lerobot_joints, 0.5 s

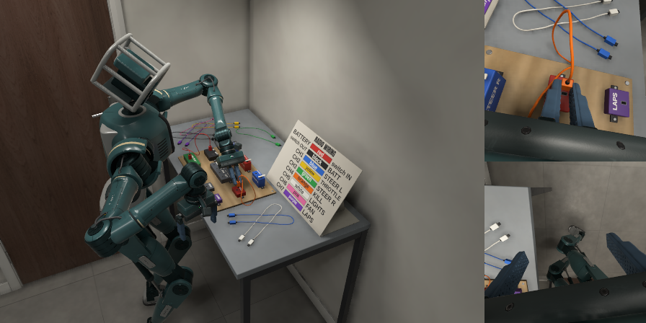R joints 113 102 -90 129 -78 111 -97, 259 -417 205, -1 1 -100, -81 -58 0, 110. L joints 94 36 -115 118 -117 27 28, 414 -14 70, 23 -65 -72, -94 -35 1, 13. Torso joints 394. Base. Camera 321 -1362 1109, 7 82 -57, 100 -9 -1
{"right_j1.pos": 113.5, "right_j2.pos": 102.2, "right_j3.pos": -89.6, "right_j4.pos": 129.1, "right_j5.pos": -78.1, "right_j6.pos": 111.2, "right_j7.pos": -96.6, "right_grip.pos": 100, "left_j1.pos": 94.3, "left_j2.pos": 35.9, "left_j3.pos": -114.8, "left_j4.pos": 118.1, "left_j5.pos": -117.1, "left_j6.pos": 26.7, "left_j7.pos": 27.6, "left_grip.pos": 12, "t1.pos": 394.5, "forward.pos": 0.0, "left.pos": 0.0, "turn_left.pos": 0.0}

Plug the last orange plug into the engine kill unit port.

{"right_j1.pos": 113.5, "right_j2.pos": 102.2, "right_j3.pos": -89.6, "right_j4.pos": 129.1, "right_j5.pos": -78.1, "right_j6.pos": 111.2, "right_j7.pos": -96.5, "right_grip.pos": 100, "left_j1.pos": 92.7, "left_j2.pos": 36.6, "left_j3.pos": -114.4, "left_j4.pos": 118.8, "left_j5.pos": -119.9, "left_j6.pos": 27.4, "left_j7.pos": 28.9, "left_grip.pos": 0, "t1.pos": 394.4, "forward.pos": -0.2, "left.pos": 0.0, "turn_left.pos": 0.0}
